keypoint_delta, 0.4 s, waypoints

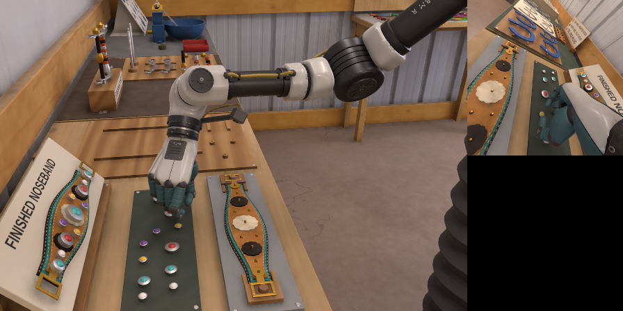R -96 467 679, 0 100 -3, -24 -3 -97, 11, tips 18 29 106, 18 65 108, 6 43 74, -10 40 67, -21 39 60. Base. Camera 498, 0 46 89, 100 0 0

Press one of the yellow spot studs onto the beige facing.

R489504493501501504494500497t500499500i500500500m500500500r500500499l500500500 B500500500
